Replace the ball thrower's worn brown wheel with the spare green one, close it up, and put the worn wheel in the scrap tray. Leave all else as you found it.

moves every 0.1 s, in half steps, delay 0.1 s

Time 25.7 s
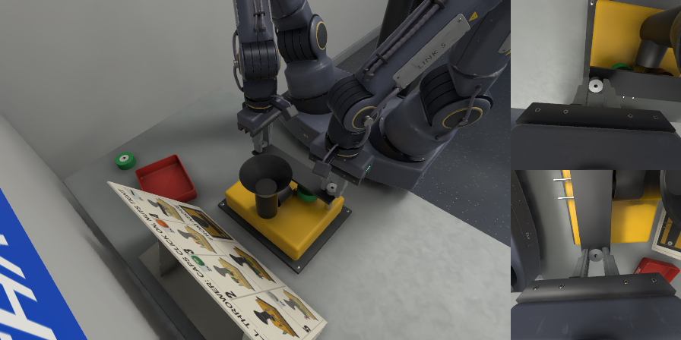C549 R497633384500600500442500419023e490522442 L534633348500600500419500558023e586516362

R502500502500388500500 L503500504500388500500
R502500502500386500500 L503500504500386500500e477498538
R502500502500388500500 L503500504502388500500
R502500502500386500500 L503502504502386500500
R502500502500386500500 L503502504500386500500
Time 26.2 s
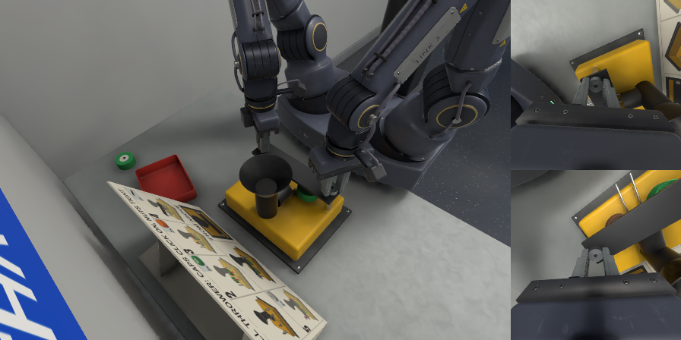C549 R497633384500600500541500409023e485525443 L535633348500600500409500459023e581515371

R502500502500394500515 L503502504500396500514
R502500502500434500513 L501502504500436500513
L501502504500476500500
hold
R500500502500500500500
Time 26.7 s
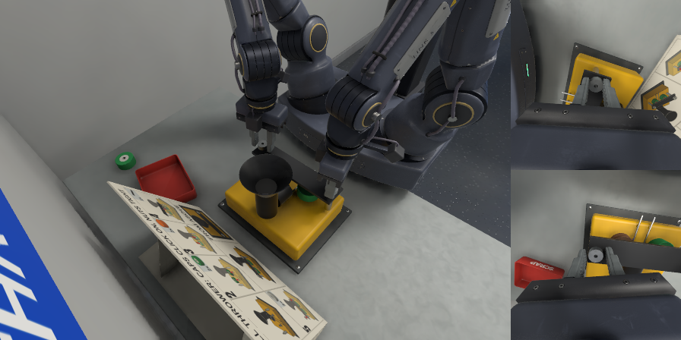C549 R497633384500600500586500449036e480527444 L535633348500600500449500414031e577516378

hold
R502498500500508500500 L502498500500508500500
R502498500500546500500 L502498500500546500500
R502498500500588500500 L502498502500588500500
R502500500500610500500 L502498502500610500500
